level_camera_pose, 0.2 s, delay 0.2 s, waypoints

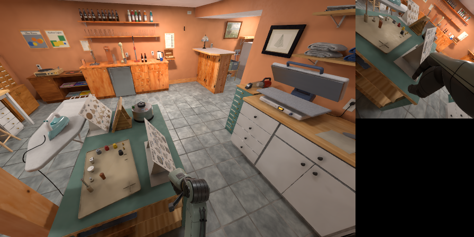R -12 681 310, -2 100 5, -47 -5 88, 9, tips 20 36 149, 21 76 151, 8 53 90, -13 48 79. Base. Head 57 36. Camera 830, 0 59 81, 100 0 0
R497670327498600505453495588009t500500500i500500500m500500500r500500500 B500500500 E500500

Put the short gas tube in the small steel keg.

R474672323497600504444495583009 B500500501 E499500
